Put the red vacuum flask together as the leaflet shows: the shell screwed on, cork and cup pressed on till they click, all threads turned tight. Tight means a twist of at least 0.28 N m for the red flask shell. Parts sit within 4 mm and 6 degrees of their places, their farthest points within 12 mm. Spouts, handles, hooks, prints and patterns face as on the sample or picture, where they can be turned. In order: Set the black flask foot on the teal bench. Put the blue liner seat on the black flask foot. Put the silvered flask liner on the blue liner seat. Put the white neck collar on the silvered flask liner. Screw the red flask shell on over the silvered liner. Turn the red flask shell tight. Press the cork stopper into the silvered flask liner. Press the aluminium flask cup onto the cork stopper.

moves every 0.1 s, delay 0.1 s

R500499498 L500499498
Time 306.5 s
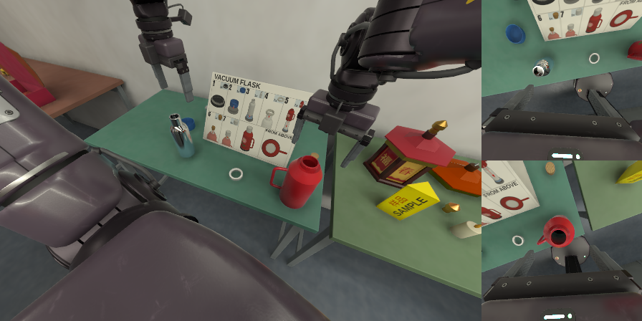C549 R546568316500600500578500437110e554483232 L454554360500600500578500437110e423488291 E539549

R500497498 L500497498
R500493499e500495502 L500492499e501493502
R500486499e500487503 L500486499e500487503
R500481498e500482503 L500480498e500481502
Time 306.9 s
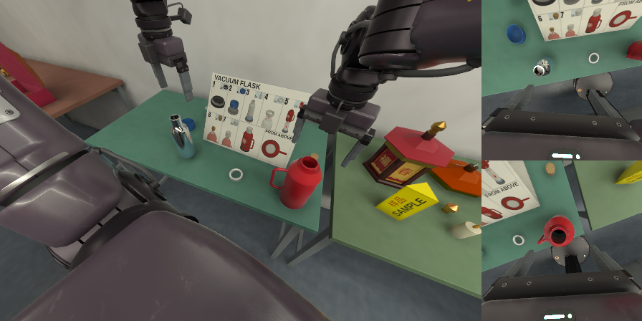C549 R546568316500600500578500437110e554483232 L454554360500600500577500437110e424488291 E539549

R500476498e499480501 L500476498e503478501
R500473498e498479501 L500473498e505477501
R501476498e499480501 L501476498e503478502
R501479499e500481503 L501479498e501480502
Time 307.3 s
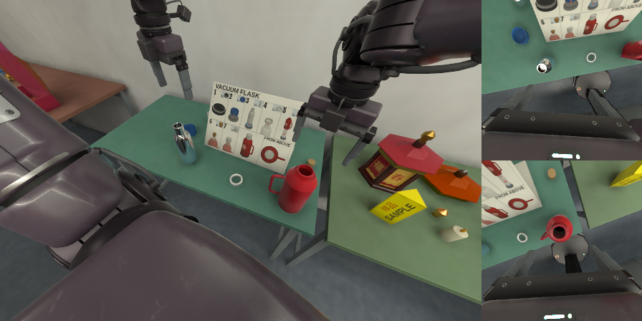C549 R546567316500600500578500437110e554483232 L454552360500600500578500437110e424487290 E539549

R500480499e500481503 L500480499e501480503
R499480498e499481502 L500479499e501480502
R500479498e499481502 L500479498e501480502
R501479498e500481502 L500479498e501480502
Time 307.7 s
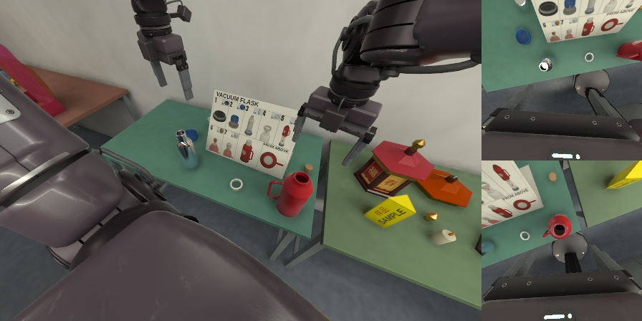C549 R546567316500600500578500437110e554483231 L454553360500600500577500437110e424487290 E539549

R500479498e500481502 L500478498e501480502
R500480498e499481502 L500479498e501480502
R500480499e500481503 L500480498e501480502
R500479499e500481503 L500479498e501480502
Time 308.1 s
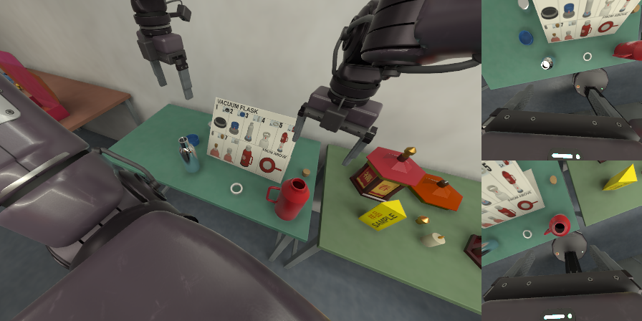C549 R546567316500600500578500437110e554483232 L454553360500600500577500437110e424487290 E539549

R500481498e500481503 L500481498e500481503
R500485498e501482504 L501485498e497483504
R500492498e501489504 L500492498e498490504
L500497499
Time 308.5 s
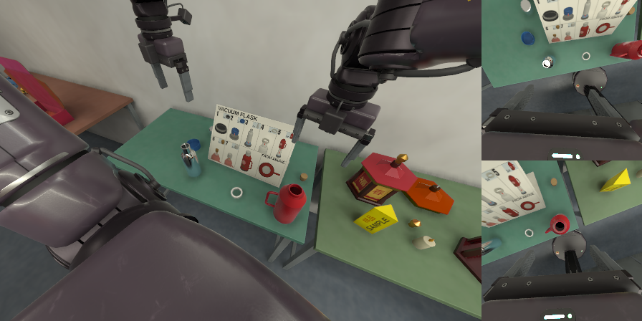C549 R546568316500600500578500437110e555484232 L454554360500600500577500437110e423488291 E539549

hold
hold
hold
hold
B501501502
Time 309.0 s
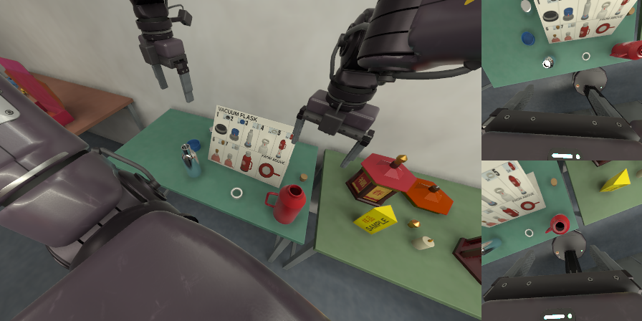C549 R546568316500600500578500437110e554483232 L454554360500600500577500437110e423488291 E539549

B504504509
R500499499 B508508520
B512512530
B516516540
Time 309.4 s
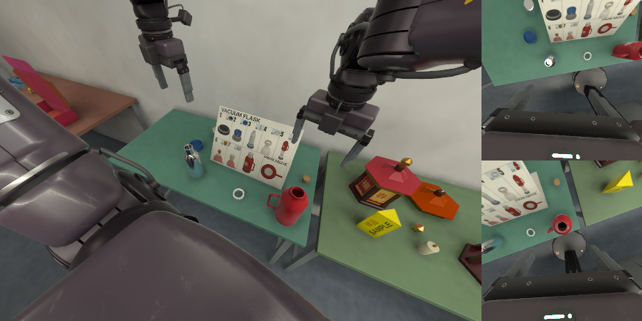C548 R546568317500600500578500437110e554484234 L454554361500600500577500437110e423488292 E539549

B519520548
L499499499 B522523556
B524526563
B526529569
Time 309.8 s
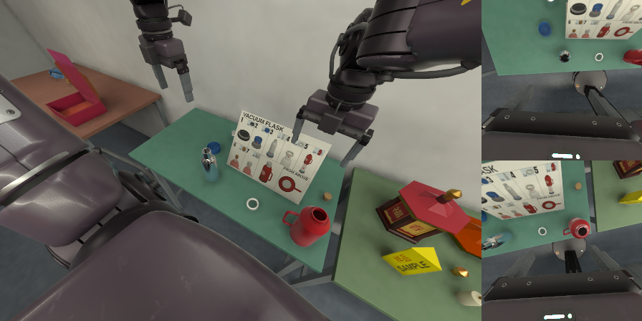C549 R546568317500600500578500437110e553484236 L454554361500600500577500437110e421488291 E539549

B528531573
B529532576
B530533578
B530533578
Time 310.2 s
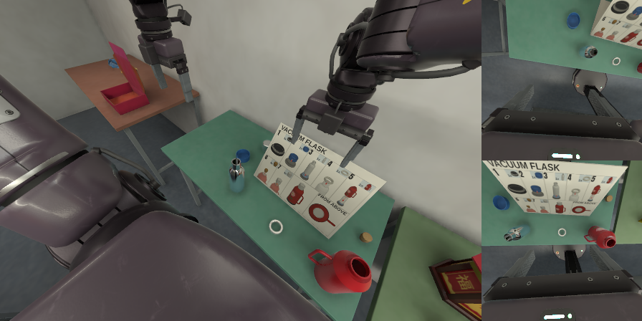C549 R546568316500600500578500437110e553483237 L454554360500600500577500437110e420488291 E539549

B529532577
B528531575
B527530572
B526528567
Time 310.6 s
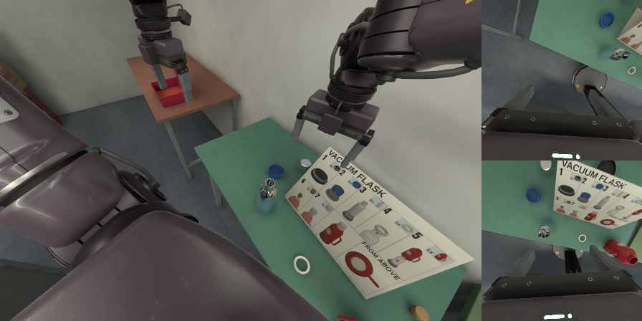C549 R546568316500600500578500437110e554483235 L454554360500600500578500437110e421488290 E539549

B523525560
B521522553
B518519545
B514515536
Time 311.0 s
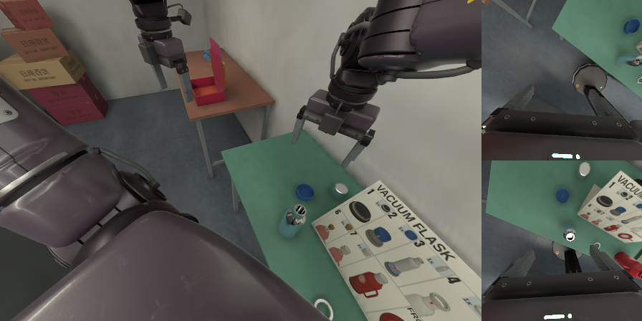C549 R546568316500600499578500437110e554483233 L454554360500600500578500437110e422488290 E539549

B510510527
B506506517
hold
hold
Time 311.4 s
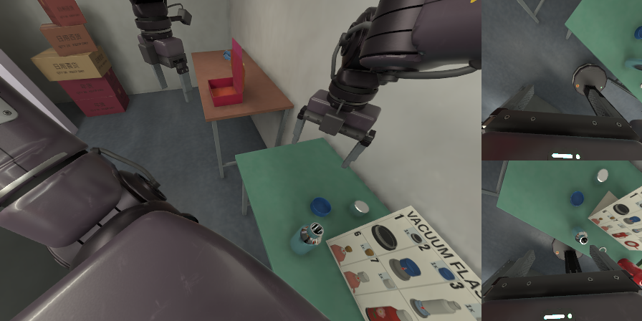C549 R546568316500600500578500437110e555483231 L454554359500600500578500437110e424488289 E539549

hold
hold
hold
hold
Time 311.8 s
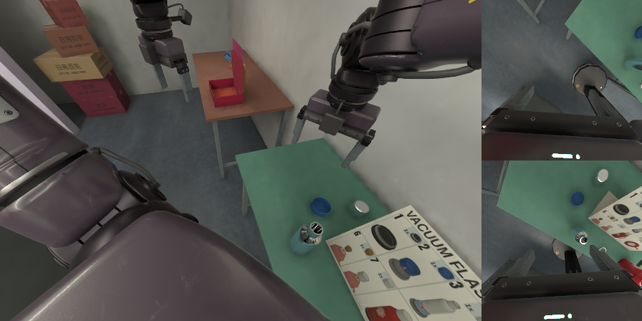C549 R546568316500600500578500437110e554483233 L454554360500600500577500437110e423488291 E539549

hold
hold
hold
hold
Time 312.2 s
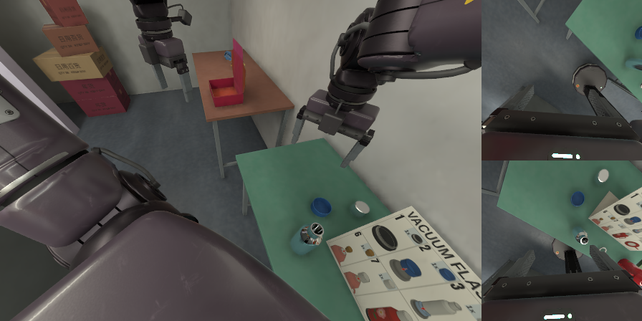C549 R546568316500600500578500437110e555483232 L454554360500600500577500437110e423488290 E539549

E498500
E483501
E456502
E422504
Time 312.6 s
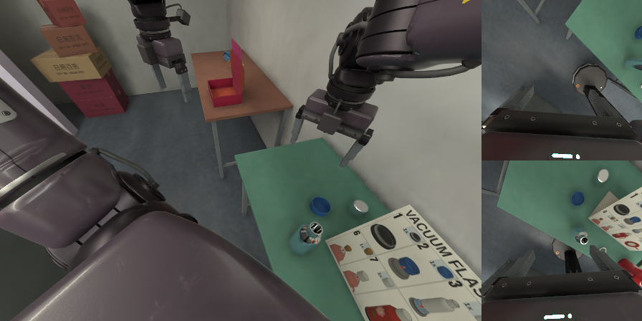C549 R543568318500600500580500440110e554483234 L449554358500600500580500440110e421488288 E537549

E392505
E371506
E364506
E370506
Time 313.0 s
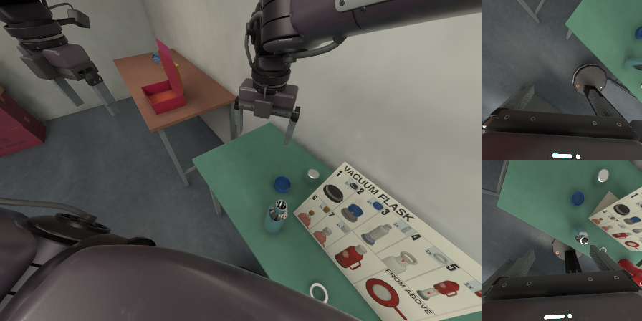C550 R499568328500600500598500482110e547483258 L397554322500600500598500482110e404487246 E511551

E390505
E421504
hold
hold
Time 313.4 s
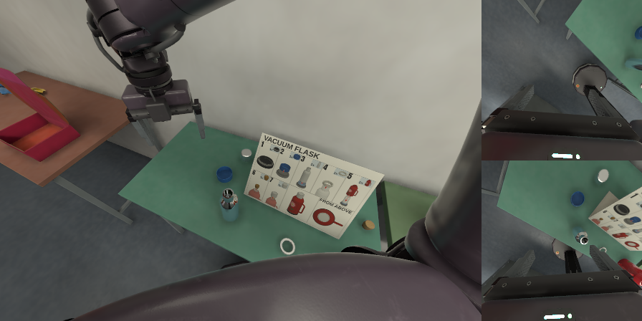C551 R456567318500600500596500528110e530483276 L367553267500600500596500527110e407487202 E484552

hold
hold
hold
hold
hold
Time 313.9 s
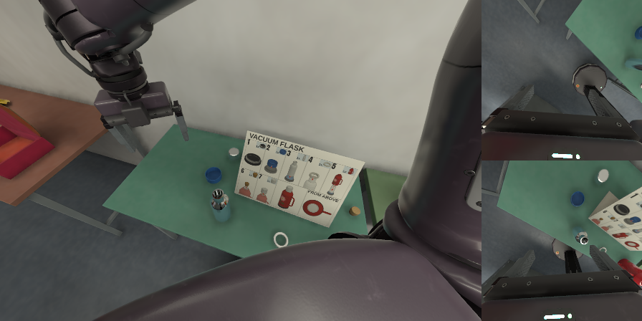C551 R453567316500600500595500531110e528483278 L366553262500600500595500531110e408487199 E482552

R506500500500502500500
R511500502500505500500
R519501505500509501500
R526504507500513501500
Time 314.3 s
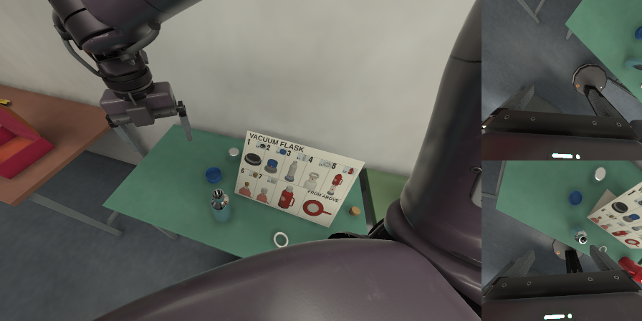C551 R457568317500600500597500524110e532482278 L366553262500600500595500531110e408487199 E482552

R532506509500515500500
R534507510500517500500
R534507509500518500500e522501513
R533508509500518500500e524505519
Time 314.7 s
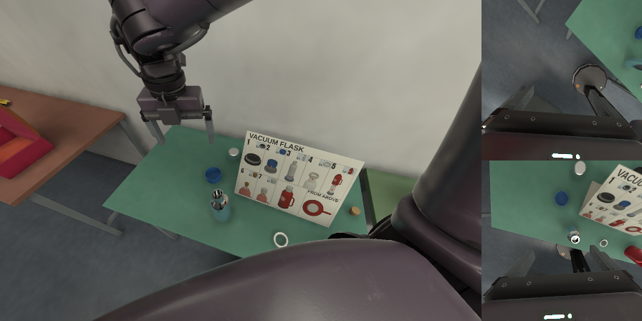C551 R470571322499600500600501499110e542481282 L366553262500600500595500531110e408487199 E482552

R532509510500517500500e524508522
R532509511500517499500e524510523
R531509510500517499500e524512522
R531509510500518500500e524514522
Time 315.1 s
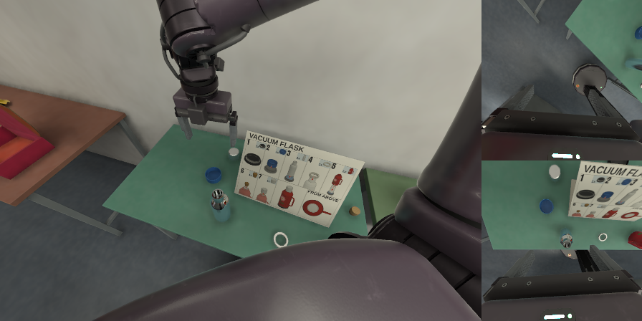C551 R484575327500600500596500472110e554485292 L366553262500600500595500531110e408487199 E482552

R529509510500518500500e523514520
R528510510500517500500e521515518
R527510510500517500500e519515516
R526510511500518499500e517513512
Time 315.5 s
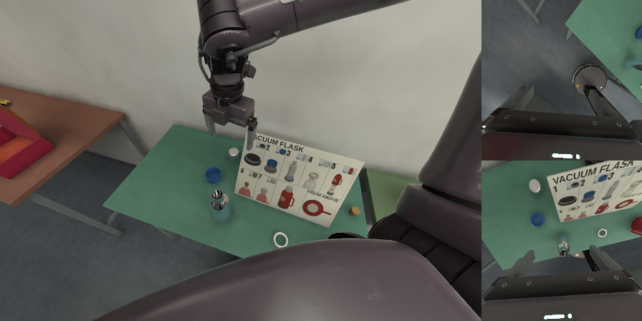C551 R496580331499600500585500447110e565491300 L366553262500600500595500531110e408487198 E482552

R524510512500518499500e515514511
R523510512500517500500e516516511
R523509513501517500500e515513509
R523509514501518500500
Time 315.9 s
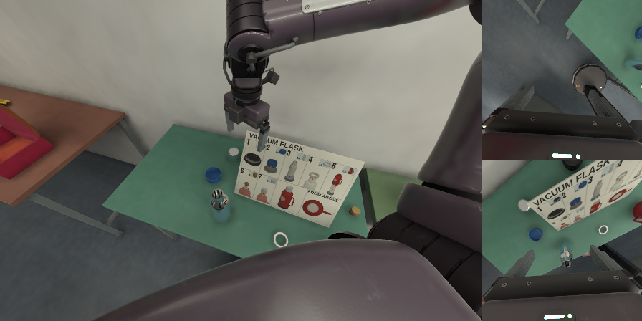C551 R506584337500600500568500427110e572497304 L366553262500600500595500531110e408487198 E482552

R523508515500518500500
R522508516500517500500
R522508518500517500500
R522507519500517500500
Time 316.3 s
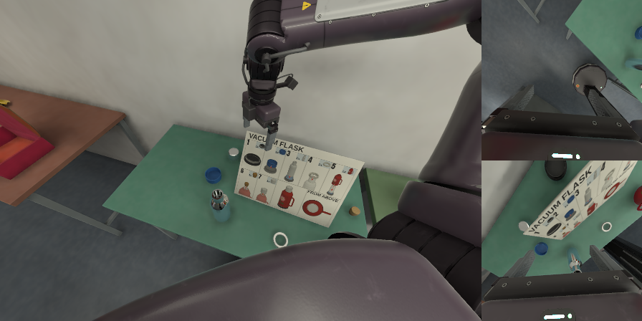C551 R515588345500600500546500411110e578501305 L366553262500600500595500531110e408487198 E482552

R523506520500518500500
R523505521500518500500
R524505522501518500500
R523505523501517500500
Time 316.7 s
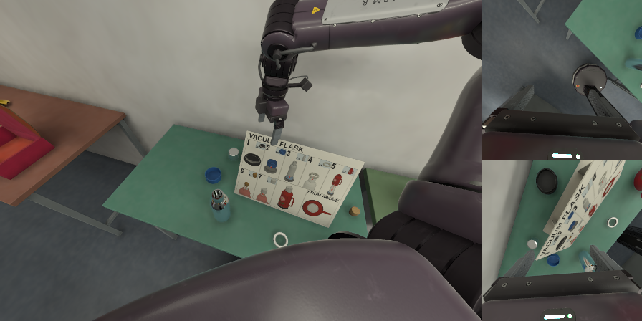C551 R525591355499600500519500402110e581505307 L366553262500600500595500531110e408487198 E482552

R524504523500517500500
R524504524500518500500
R524504525500518499500e495504505
R524504525500517499500
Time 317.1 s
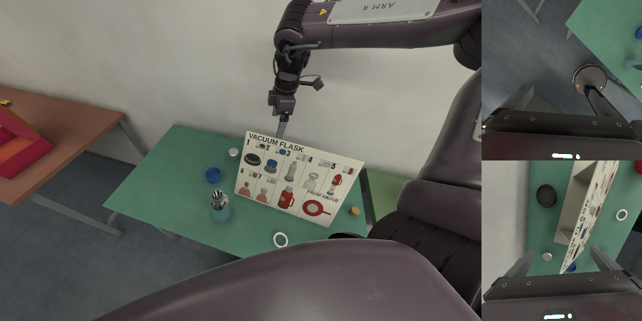C551 R535593366500600499492499400110e581508309 L366553262500600500595500531110e407487198 E482552

R522502523501515500500
R520503521501514500500
R515502515500510500500
R509501508500506500500
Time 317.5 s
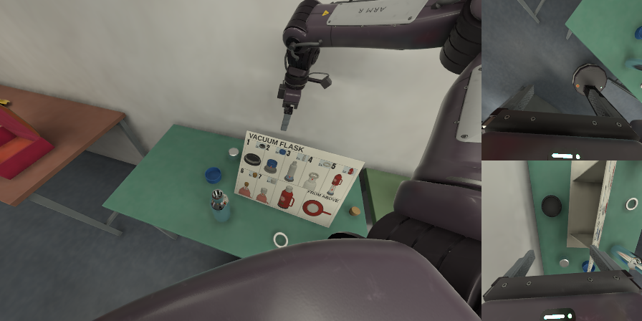C551 R543594375500600499472499404110e580510311 L366553262500600500595500531110e407487198 E482552

R504500503
hold
hold
hold
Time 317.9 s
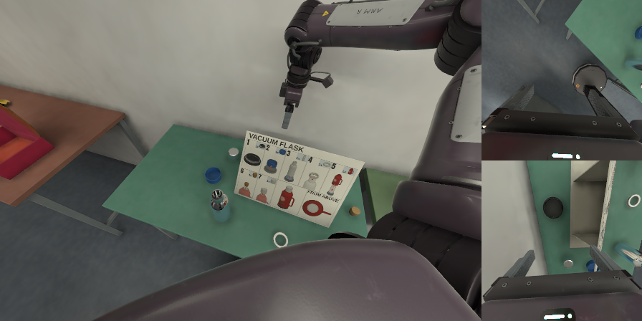C551 R544595376500600500470500405110e580511311 L366553262500600500595500531110e408487198 E482552

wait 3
R501499498
hold
R501499498
hold
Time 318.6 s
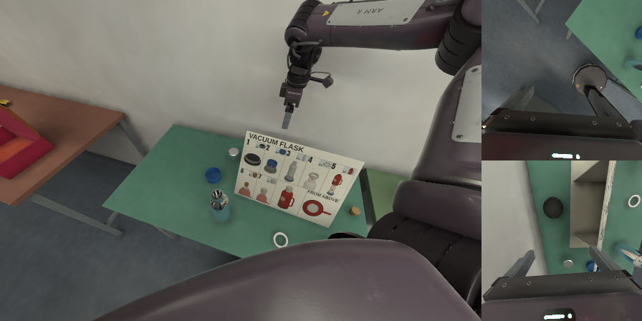C551 R544594376500600500470500405110e580511311 L366553262500600500595500531110e408487198 E482552

hold
R505497502501503500500
R510497505501505500500
R515505507500507500500
R517518508500509500500
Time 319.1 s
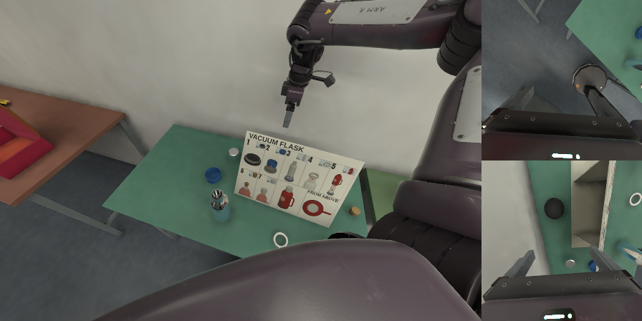C551 R547594378500600500465500406110e580511311 L366553262500600500595500531110e408487198 E482552

R518533507500512500500e507523510
R518545504500513500500e510530511
R517551500500512500500e513534509
R516551496501510500500e516536506
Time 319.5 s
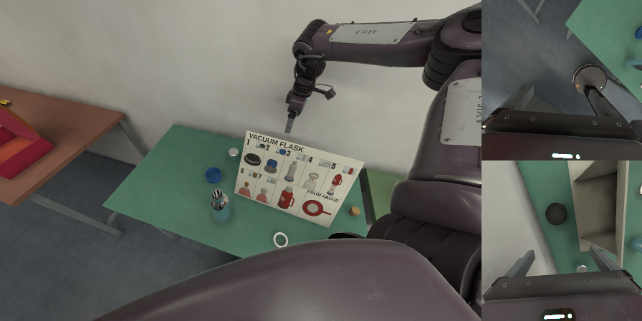C551 R554610381500600500449500414110e585523315 L366553262500600500595500531110e407487198 E482552

R517550494501509500500e514534504
R518550494500507500500e511535503
R518550494500506500500e509535502
R518550495500505500500e507531501
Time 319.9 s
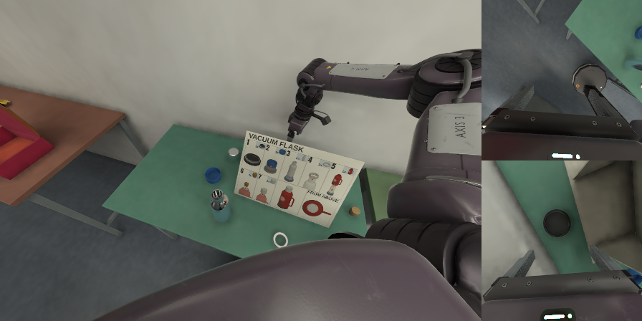C551 R561633379500600500438500421110e591539316 L366553262500600500595500531110e407487198 E482552

R515547496501504500500e502526502
R512542496501504500500e501527502
R509530497
R506518497500501500500
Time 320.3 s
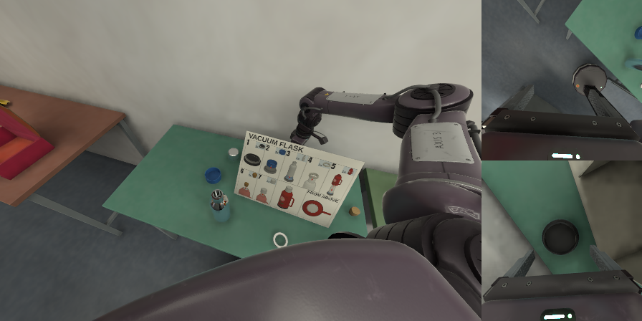C551 R568653377500600500433500425110e592549316 L366553262500600500595500531110e407487198 E482552

R501507499
hold
hold
hold
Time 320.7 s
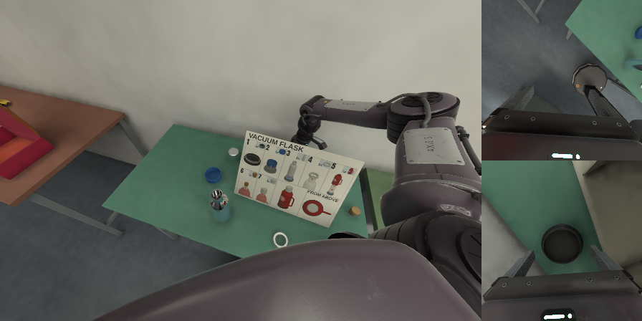C551 R568656377500600500433500426110e592550316 L366553262500600500595500531110e407487198 E482552

hold
R501505499
R501511498500500501500
R500514498
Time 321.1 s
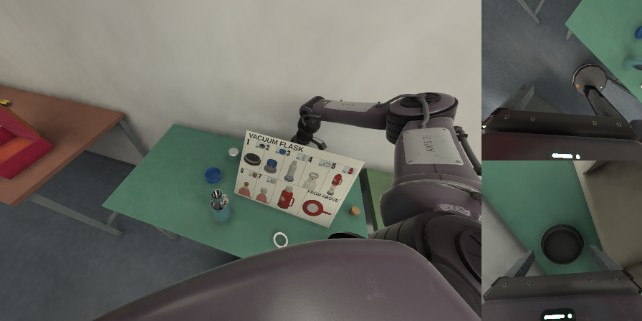C551 R569660377500600500433500426110e591551317 L366553262500600500595500531110e407487198 E482552

R500513499
R500508499
hold
hold
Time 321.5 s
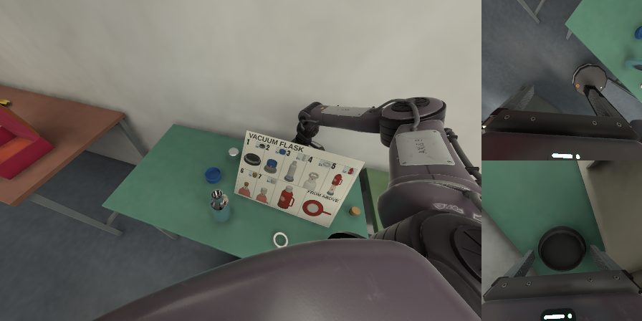C551 R569663377500600500433500426110e590554317 L366553262500600500595500531110e407487198 E482552

hold
hold
hold
R500499499500500500484
R500499499500500500472
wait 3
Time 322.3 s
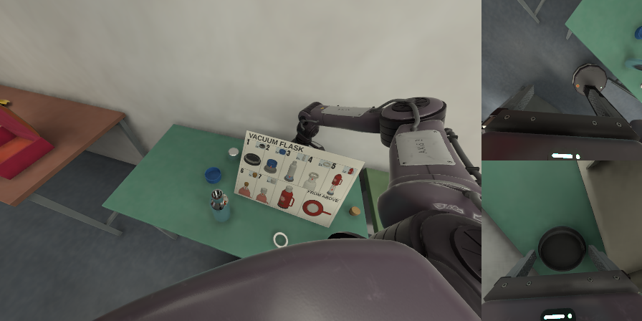C551 R569663377500600500433500426090e590553317 L366553262500600500595500531110e407487198 E482552

hold
hold
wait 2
R500493499501500499500
R499485499
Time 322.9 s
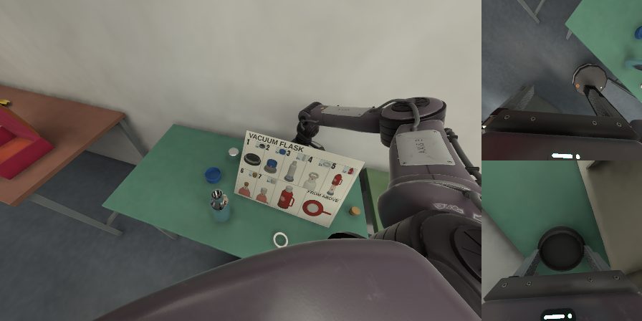C551 R569662377500600500433500426086e591553317 L366553262500600500595500531110e407487198 E482552

R498471499
R497459499
R496451498500499500500
R494448498500498500500
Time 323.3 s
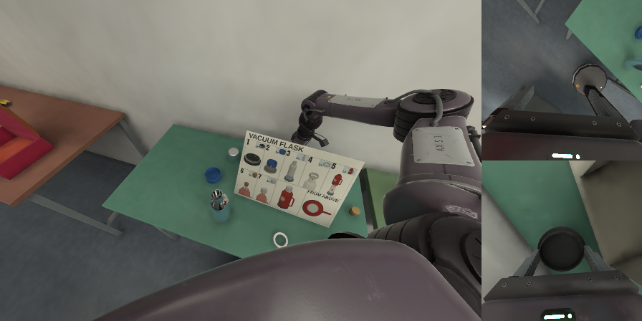C551 R567646377500600501434501425086e595546314 L366553262500600500595500531110e407487198 E482552

R492447499500498500500
R490447499499498500500
R487448498499497500500e493475501
R483448497500496500500e490469501
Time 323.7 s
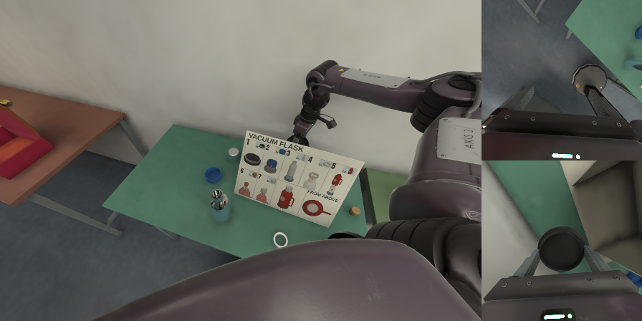C551 R563623377500600501437501423086e596537312 L366553262500600500595500531110e407487198 E482552

R480449496500495500500e486466501
R477452495500494500500e482466501
R473454494500493499500e479466500
R469457491500492500500e477467499
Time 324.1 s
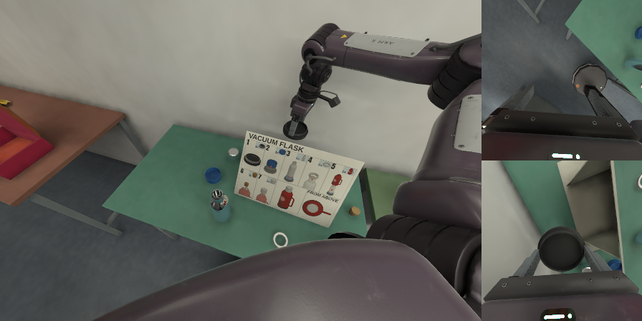C551 R553602375500600501444501417086e590522312 L366553262500600500595500531110e407487198 E482552

R464462488500491500500e476469498
R461468483500490500500e476471496
R460477477500489500500e480476495
R462485472499489500500e486484496
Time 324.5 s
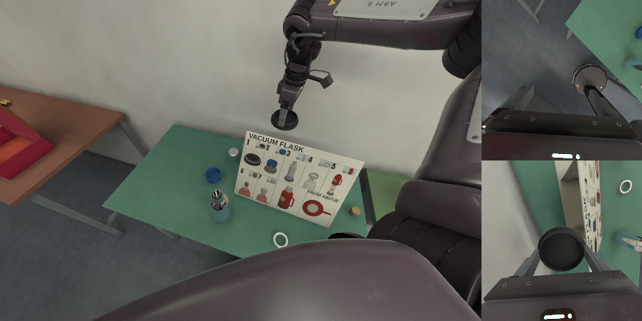C551 R536588368501600501457501410086e582509309 L366553262500600500595500531110e408487198 E482552

R468492471499490500500
R475499470500491501500
R477506465500491501500
R477510459500491500500
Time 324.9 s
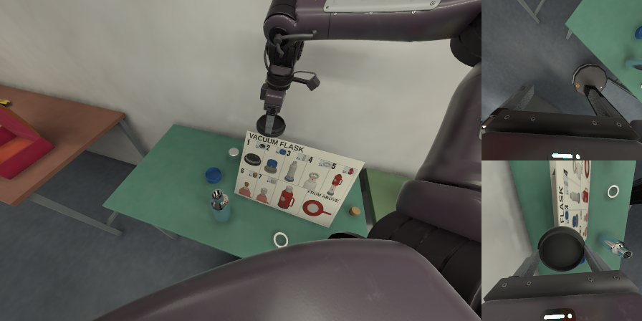C551 R523587355500600501471501404086e581507308 L366553262500600500595500531110e408487198 E482552

R478515455499490500500
R480519454499490501500
R484522454500491501500e500505503
R487524455500491500500e497503504
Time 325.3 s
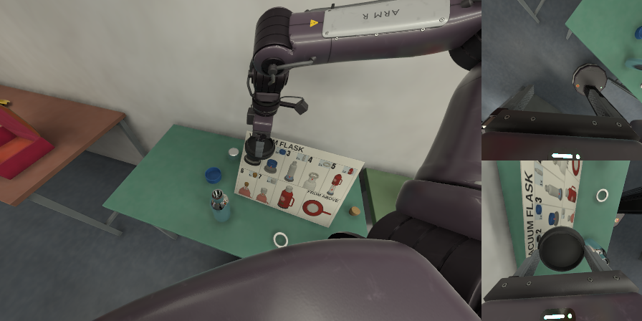C551 R514596335501600501485501401086e582508309 L366553262500600500595500531110e408487198 E482552

R489526455499490500500e494505507
R491529456499490500500e492509510
R493531457500489500500e490513513
R495533459500488501500e485514513
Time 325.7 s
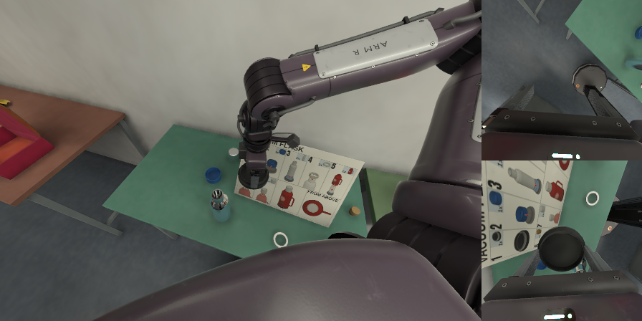C551 R510608316501600501501501400086e578512313 L366553262500600500595500531110e408487199 E482552

R496536462499488501500
R499539465499488500500
R501543470500488500500
R502546475500489500500
